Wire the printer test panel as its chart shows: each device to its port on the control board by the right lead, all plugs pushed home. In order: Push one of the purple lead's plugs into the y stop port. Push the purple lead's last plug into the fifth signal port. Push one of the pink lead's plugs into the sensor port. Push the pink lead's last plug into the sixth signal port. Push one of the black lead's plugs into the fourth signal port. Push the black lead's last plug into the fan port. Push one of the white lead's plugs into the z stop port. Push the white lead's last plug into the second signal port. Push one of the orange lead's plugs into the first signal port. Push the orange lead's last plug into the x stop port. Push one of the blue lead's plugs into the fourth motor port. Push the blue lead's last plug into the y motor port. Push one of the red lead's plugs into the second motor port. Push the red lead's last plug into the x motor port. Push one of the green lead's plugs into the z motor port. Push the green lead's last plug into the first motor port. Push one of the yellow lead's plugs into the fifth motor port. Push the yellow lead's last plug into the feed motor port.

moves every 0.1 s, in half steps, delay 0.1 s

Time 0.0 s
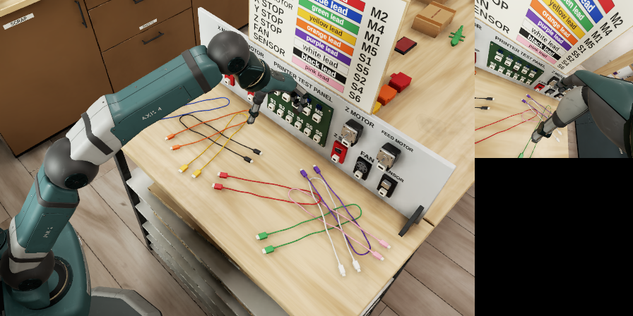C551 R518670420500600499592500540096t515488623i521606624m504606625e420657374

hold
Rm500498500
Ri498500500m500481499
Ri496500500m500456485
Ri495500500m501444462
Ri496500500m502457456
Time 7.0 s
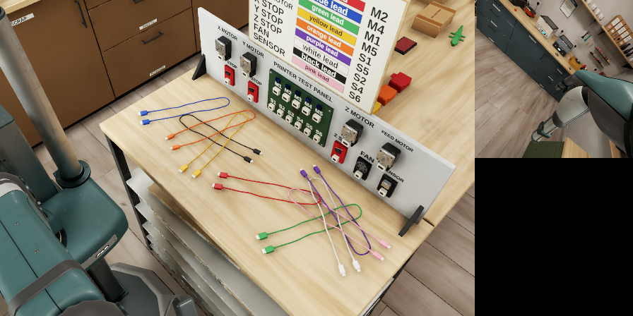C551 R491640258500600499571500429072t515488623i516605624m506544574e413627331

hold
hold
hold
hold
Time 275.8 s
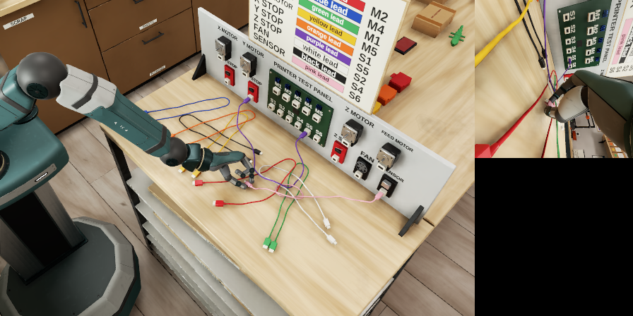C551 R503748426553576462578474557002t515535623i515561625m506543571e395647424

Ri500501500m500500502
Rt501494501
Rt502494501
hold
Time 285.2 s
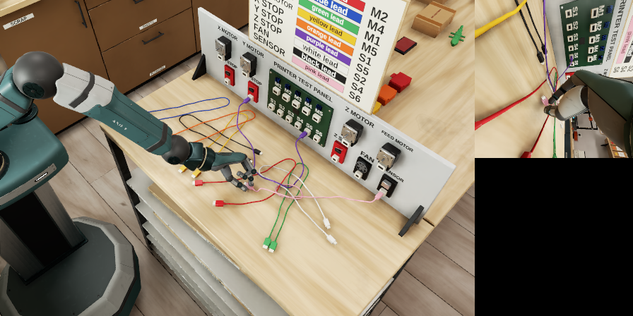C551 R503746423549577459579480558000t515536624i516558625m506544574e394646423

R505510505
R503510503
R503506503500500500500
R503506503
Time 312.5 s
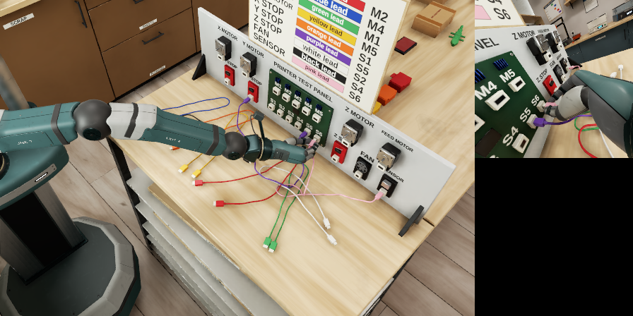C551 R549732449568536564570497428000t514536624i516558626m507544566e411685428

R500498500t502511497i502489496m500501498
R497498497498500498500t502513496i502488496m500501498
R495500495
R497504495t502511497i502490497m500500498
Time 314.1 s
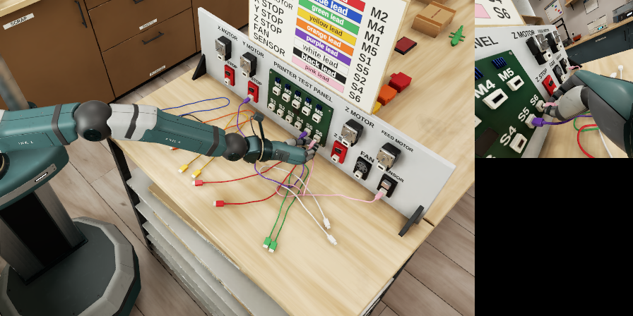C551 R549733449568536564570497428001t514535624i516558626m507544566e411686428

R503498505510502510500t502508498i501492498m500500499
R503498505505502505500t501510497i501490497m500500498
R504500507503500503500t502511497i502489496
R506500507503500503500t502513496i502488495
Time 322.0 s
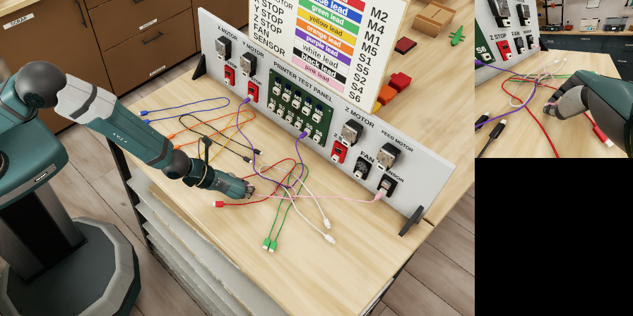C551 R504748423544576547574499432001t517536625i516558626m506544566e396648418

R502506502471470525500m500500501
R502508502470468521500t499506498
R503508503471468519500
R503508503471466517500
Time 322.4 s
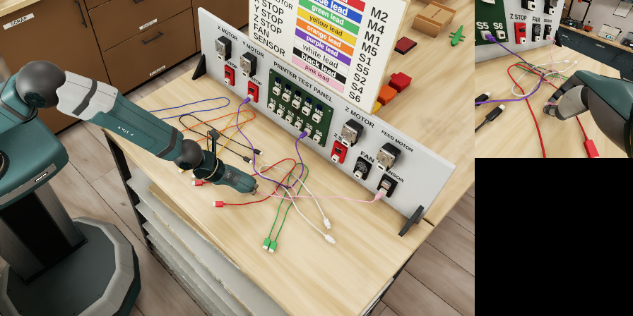C551 R505748423522591536586499449001t517536625i516558626m506544567e396649418

R503508503470464515500m500499501
R501508504472462510500
R501508506471462508500
R501508506471462508500
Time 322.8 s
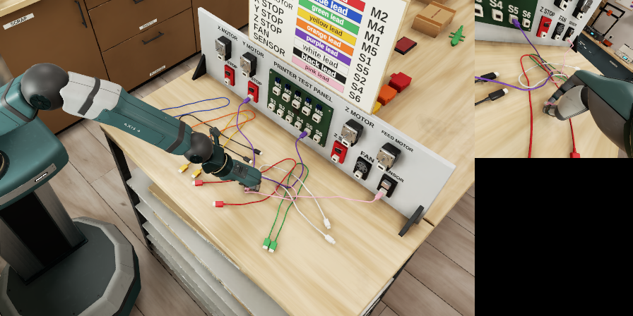C551 R505748423507598519596499472000t518536625i516558626m506544568e398651419

R501508506473462506500
R499508506472460502500
R497508507471460500500
R497510507471460500500
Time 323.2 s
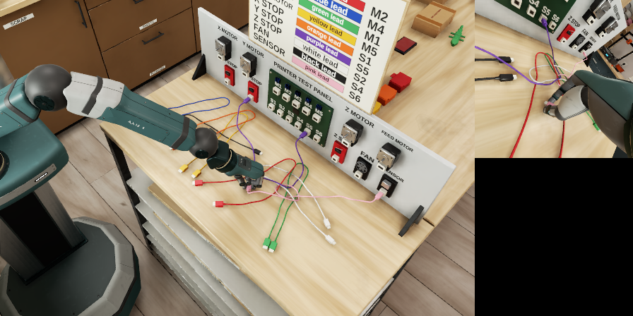C551 R505748423501600502600499496000t516535625i516558626m506544568e399652420

R497510505471462498500
R495510505471462496500
R495510505470462494500
R495512505470462492500
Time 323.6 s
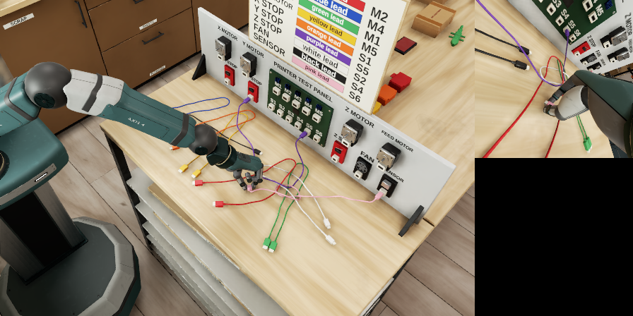C551 R505748423507598480596499527000t517536624i516559626m506544568e398652421

R495512505471464488500
R493512504470466486500
R493512504470466484500
R493512504469468482500t501505499
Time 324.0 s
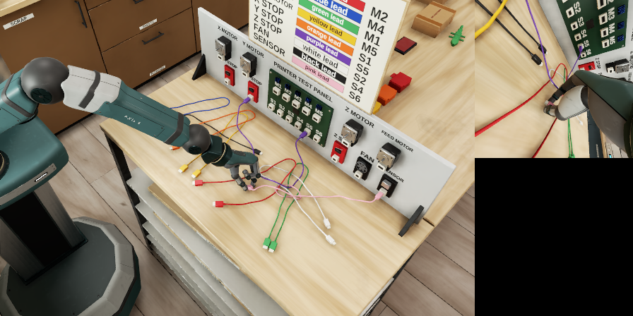C551 R505748424523590464586499551000t516536624i516559626m506544568e397649423

R495512503474476483500
R495510503481482488500
R496510501489490494500
R498508500
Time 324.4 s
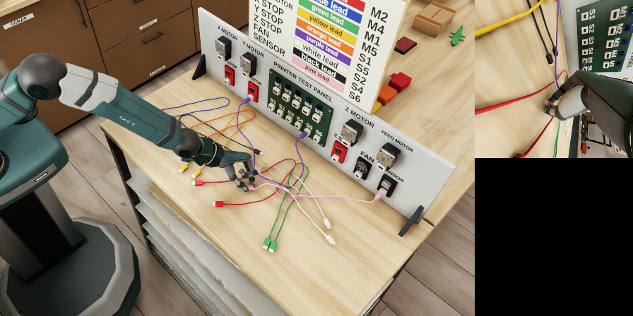C551 R504748424540580455576499565000t515536624i516559626m506544568e396648424

R500508500500500500500
hold
hold
R500506500498498502500t502504499i501495499
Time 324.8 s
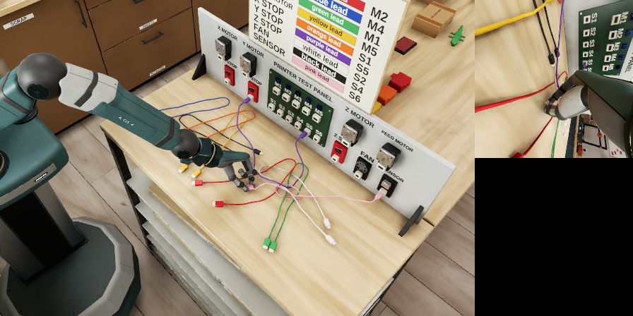C551 R504748424543577454574499567000t515536624i516559626m506544568e396648424

R500504502497498505500t500501500i500498500
R502506502497496505500t500499500i500501500
R502506502t500497500i500504500
R500506502498498502500t500497500i500505500
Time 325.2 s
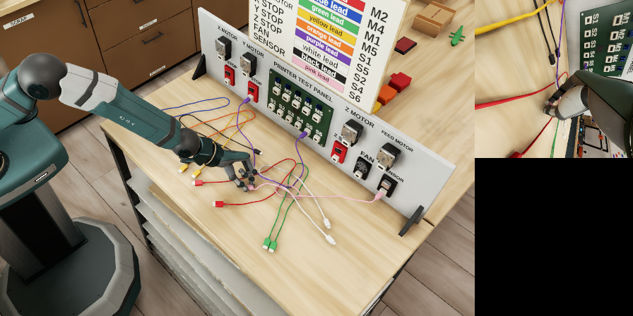C551 R504748424542577453573502568002t516534625i516558626m506544568e396648424

R502506500i499505500
R508506492i499505501
R515506484500502502500i499506501
R513506485i499506501
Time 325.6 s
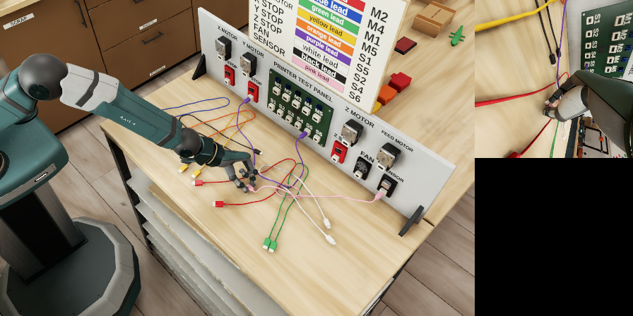C551 R505748424542577452573503569005t515532625i516560625m506544568e396649424

Ri499506501
R502506498500500500500i499506501
hold
Ri499506501
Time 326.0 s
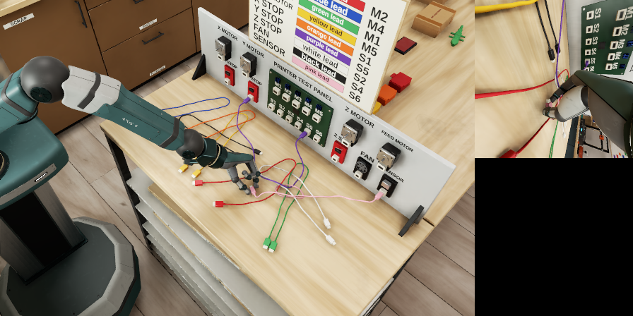C551 R506748422541577452573503568006t516532625i515562625m506544568e397649423

Ri499506501
Rt500499499
hold
hold
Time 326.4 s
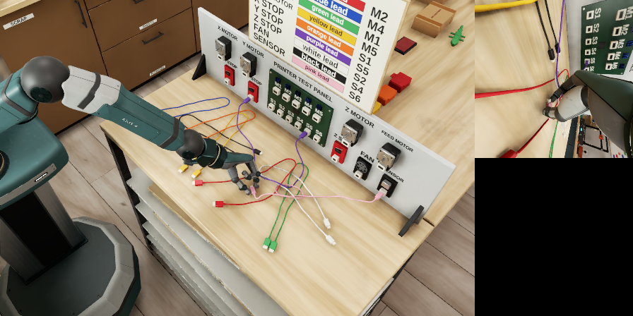C551 R506748422542577452573503568007t516532625i515563625m506544568e397649423

hold
Ri499506501
hold
hold
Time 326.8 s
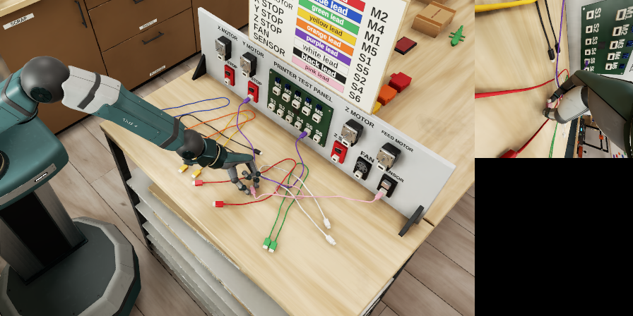C551 R506748422542577452573503568008t515531624i515563625m506544568e397649423

R502504500
R502502500501502504500
R504500499506506507500
R503500497512512510500
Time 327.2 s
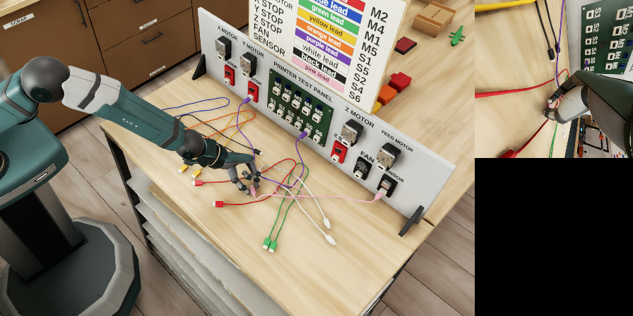C551 R507748422541577452573503568009t515531624i515565626m506544568e397649423

R505500495517516513500i500502501
R507500494518520515500
R508500492519522514500t500500501i500500501
R508502490519524514500i500499500
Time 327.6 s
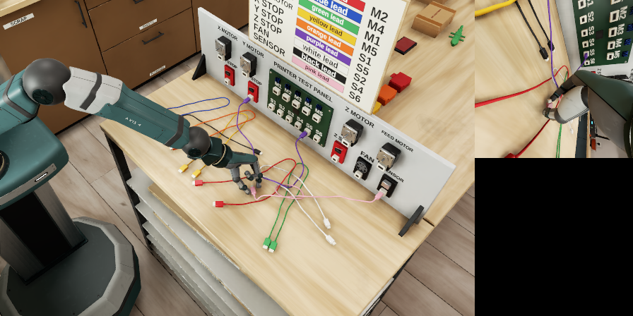C551 R507748422529586457580503560010t516531624i515567627m506544568e398651422

R506502490519522512500i500499500
R506502490517520511500i500498499
R504504491512516508500i500498499
R503504493507510503500i500498499
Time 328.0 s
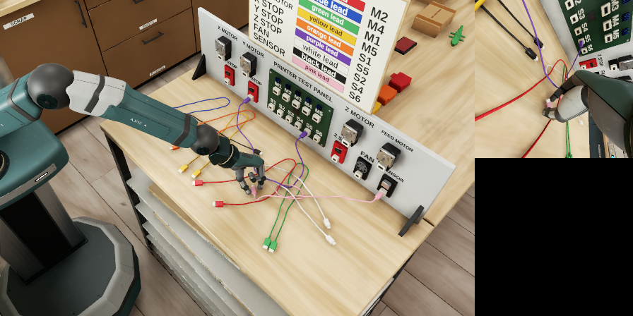C551 R508747421517592464587503549010t515531625i515566627m506543568e399653421

R501504496502504502500i500498500
R499504496i500498500
Ri500498500
hold
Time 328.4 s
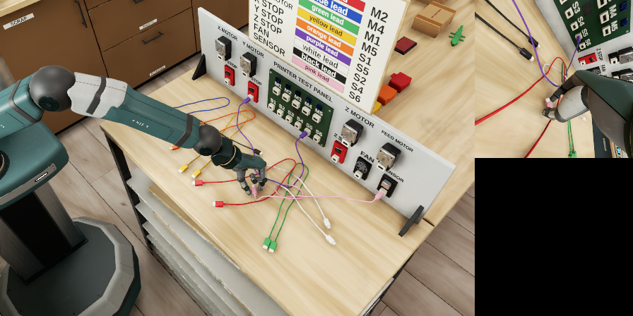C551 R508748421512594468590503543009t515531625i515565626m506543568e400654421

Ri500497499
hold
R500504498t500497499i500501499m500500502
R500502500m500499503
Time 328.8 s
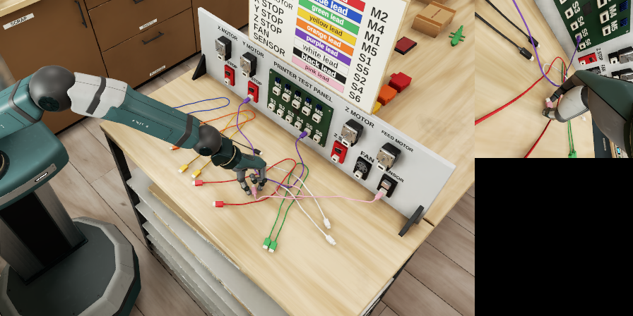C551 R508748420512594468590503543008t515531625i515564626m506543568e400654421

R502502502m500500505
R505500503500500498500i500502500
R504500501503504497500m500500502
R503498497510512498500m500501502
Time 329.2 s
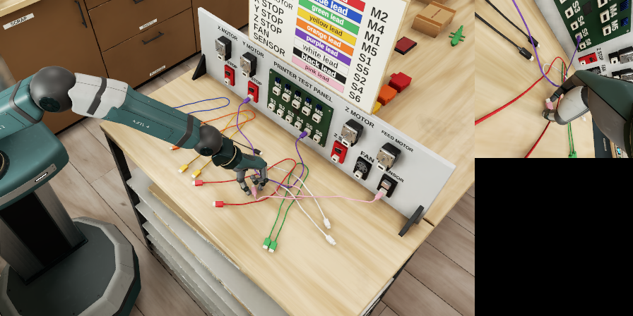C551 R509748421513594468590503543011t515528624i515565625m506543572e400654421

R505498493516522501500i500501500
R506498490521528502500
R508498488523530501500
R506498489523530501500i500499500
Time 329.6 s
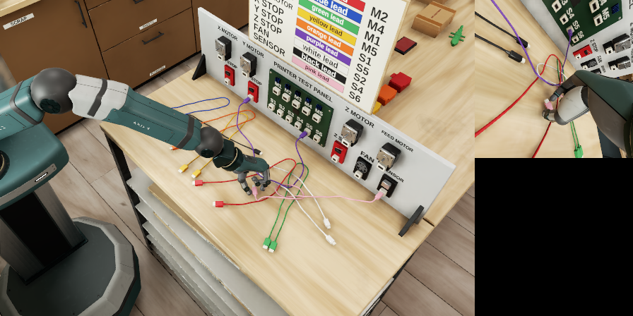C551 R510748420509597477595499530013t515528624i515567625m506544574e401655420

R502498489518526500500
R500498492512516499500
R501498496506510499500
R502500498504504499500
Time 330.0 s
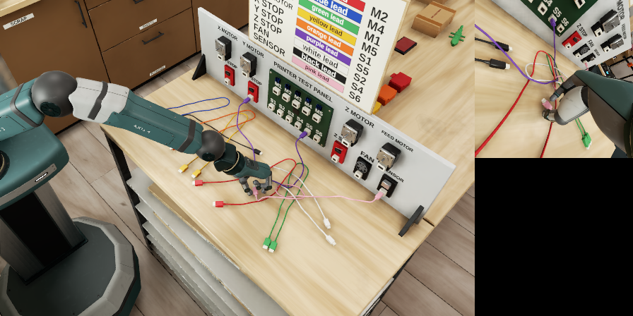C551 R510747418505599489599497513012t515528624i515566625m506544574e401656419

R500500500
hold
hold
hold
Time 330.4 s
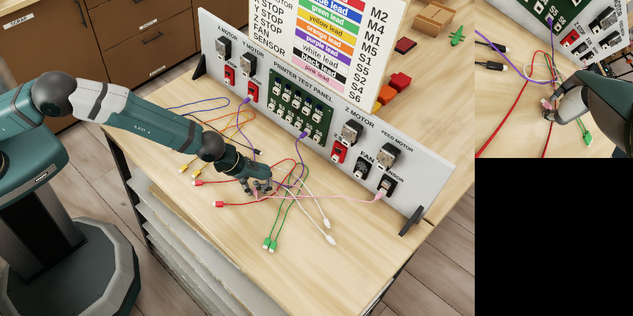C551 R510747418505599490599496511012t515528624i515566625m506544574e401656419

hold
R496500499500502492500t500501500i500499500
R491500498501502485500t500503500i500497500m500500499
Rm500500501
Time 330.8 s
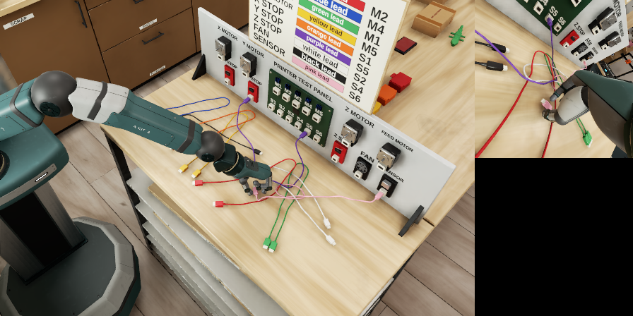C551 R511747418505599490599496511012t515528624i515566625m506544574e400655419

Rt500503500i500496500
Rt500503500i500496500m500500501
Ri500496500
Rt500503500i501496500
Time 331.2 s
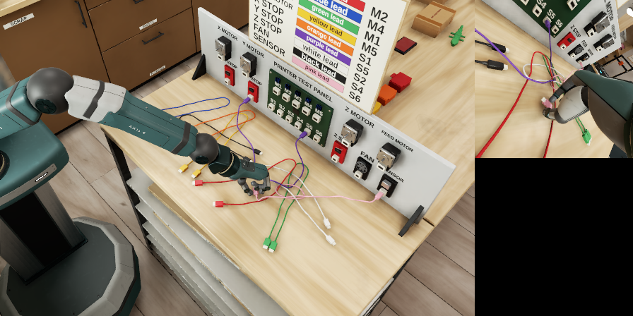C551 R510747418511599490599490510007t515531624i515562625m506544575e399653419

Rt500503500i501496500
Ri500496500
Rt500501500i500498499m500500499
Rt500503499i500496498m500500497
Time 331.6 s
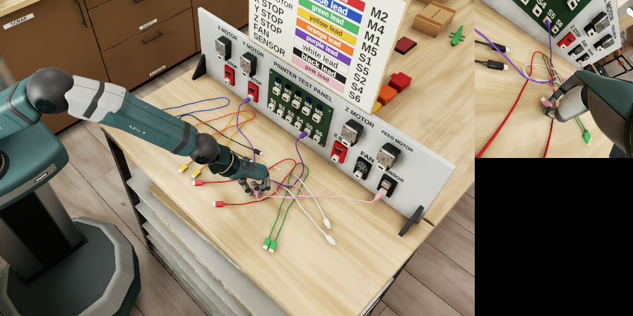C551 R510747418511599490599490510003t516533624i516559626m507544575e399653419

hold
Rt500506499i501495499m500500497
Rm500500497
Rm500500497
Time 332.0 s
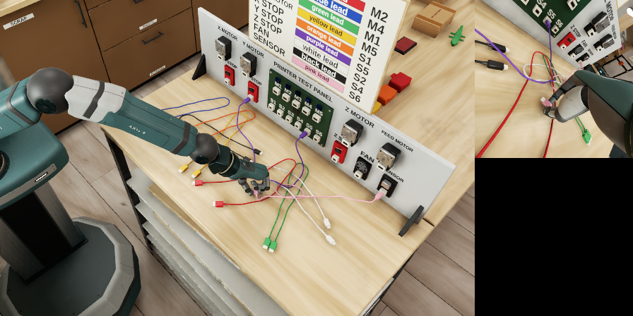C551 R510747418511599490599490510003t515533624i516558625m507544572e399653419

Rm500500497
Rm500500497
hold
hold
R502502500500500508500
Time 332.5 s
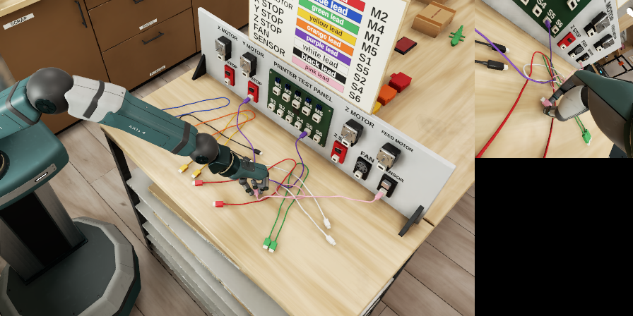C551 R510747418511599490599490510002t515534624i516558626m507544568e399653419

R506504501502500518500
R506506499508510517500
R503506497516520509500
R501506496523530503500
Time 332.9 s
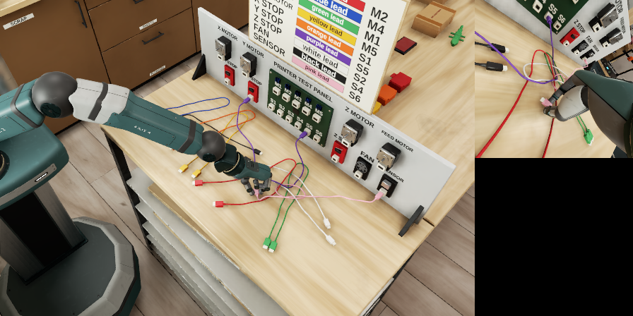C551 R510748418503600491600497509002t515534624i516558626m507544567e401656419

R499506496526536498500
R499506494528540496500
R497506495529540494500
R497506495529538492500t503504499m500500499
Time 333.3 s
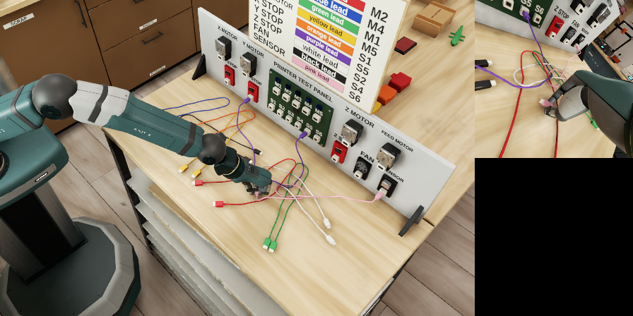C551 R510748418502599510599499483002t514535624i516558625m507544567e401657418

R497508497528538490500
R495508497530536487500
R495510497530536485500
R493510497529534483500
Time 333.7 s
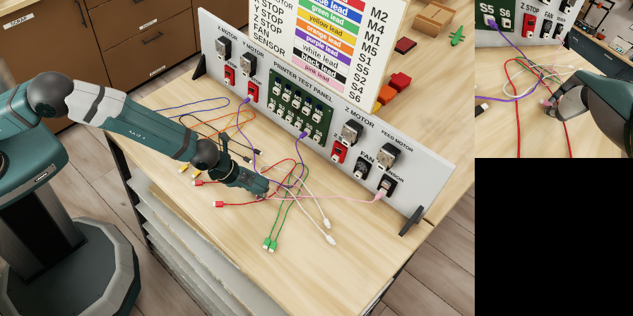C551 R510748418512596526592499460001t514535624i516558626m507544566e400654417

R494510499529532481500
R494512499530530477500
R494512499529528475500
R494512499529526473500
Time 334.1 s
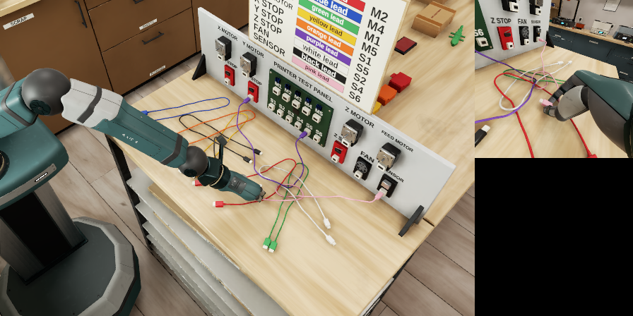C551 R510748418534584542578499437001t516535624i516559626m507544566e398652416

R494512501529522471500
R494514501528520469500
R494514501530518467500
R494514501528516467500
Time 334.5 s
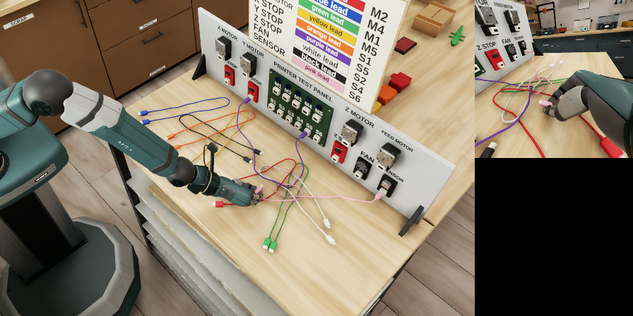C551 R510749418558565550566499425001t517535624i516558626m507544566e399653416

R497514503526512468500t498504499i500494499
R497512503518508478500
R498510502510504488500
Rt499505499i501493498
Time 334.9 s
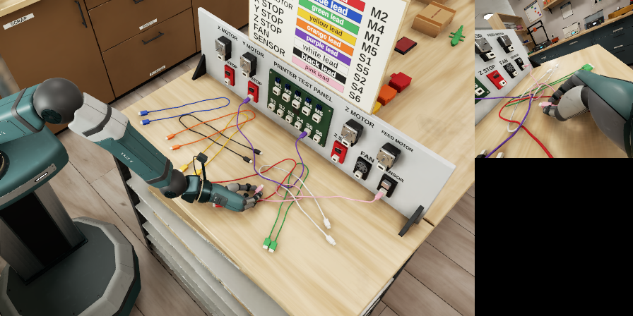C551 R510749419573543553559499420002t517535624i516558626m507544566e402658416

R500508502502500500500
hold
hold
Rt499510497i501490496
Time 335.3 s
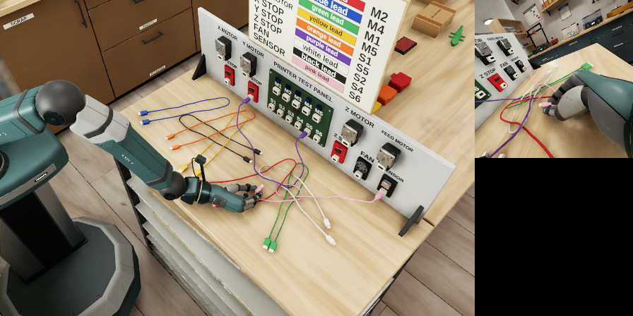C551 R510749419575539554559500419001t517535625i516557626m507544566e403659416

R500504502t500512496i502487495m500500499
R500488502t500513496m500501498
R501466504
R510438510500498500500t500511497i502489497m500501498
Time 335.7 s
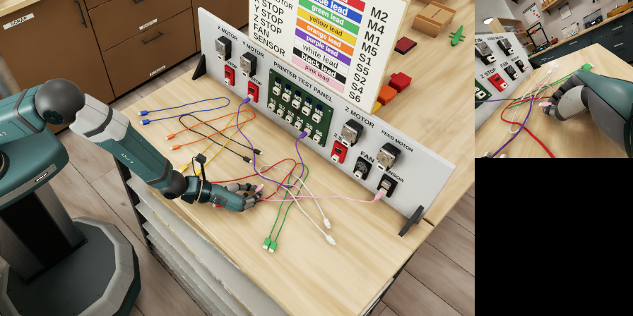C551 R510748419574539554559500419001t516535624i516557626m507545565e402659416

R525426523500496500500t500507498i501492498
R553434546500492500500t500506498i501493498m500499500
R575450563500490500500m500499501
R581462570500490500500
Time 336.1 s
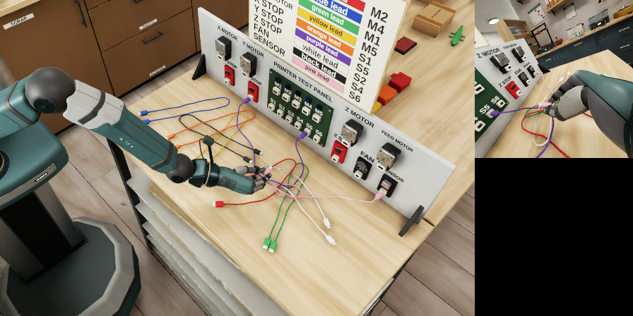C551 R515735424573539556561500421002t516535624i516557626m507545564e399653418

R574466566500490500500t500509497i501492497
R556474551500492500500t500510497i501491497
R538482533t500511497i501490497m500500499
R519490514t500512497i502488496
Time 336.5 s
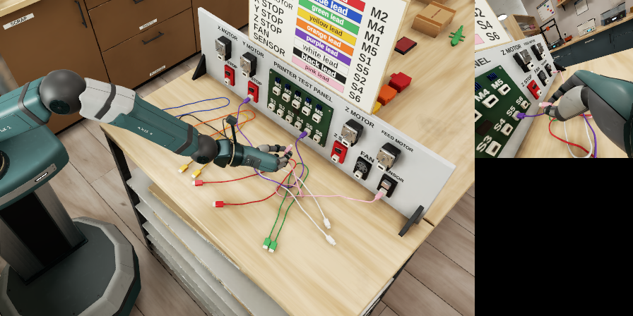C551 R531728439568539561567500426001t516535624i516557626m507544565e403659424

R505496505500500500500m500501498
R500500500
hold
hold
hold
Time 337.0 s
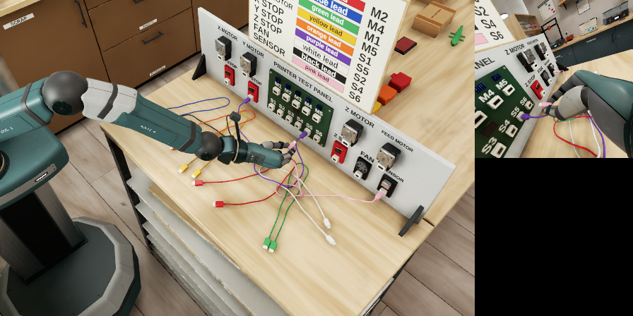C551 R533727440568539562567500426001t516535625i516557626m507545563e403660424

R515504493501502504500
R530508489500502508500
R544518505500500508500
R548524522499496506500
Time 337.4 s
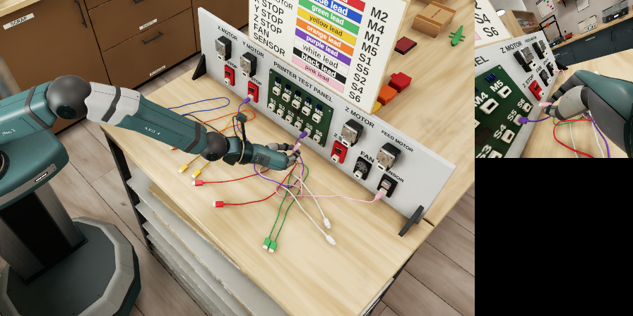C551 R536728439567541561567502425001t516535625i516557626m507545563e405663424

R540522526
R529512520t501513496i502487495
R520502518500498500500
R518500517
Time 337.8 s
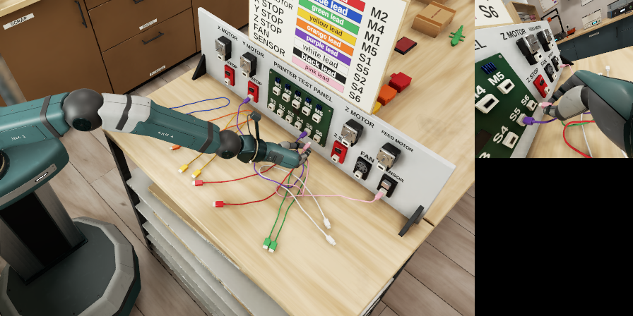C551 R544732444564544563568504427001t516535625i516557626m507545563e409675426

hold
R502500502500500498500
hold
R500498500
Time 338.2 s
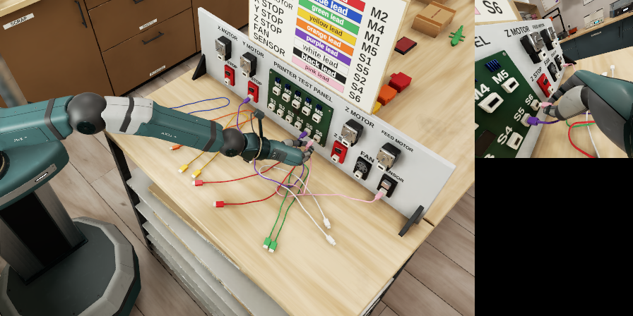C551 R546732446564544563569504428001t516535625i516557626m507545563e410679427

hold
hold
R502500502
R507502505
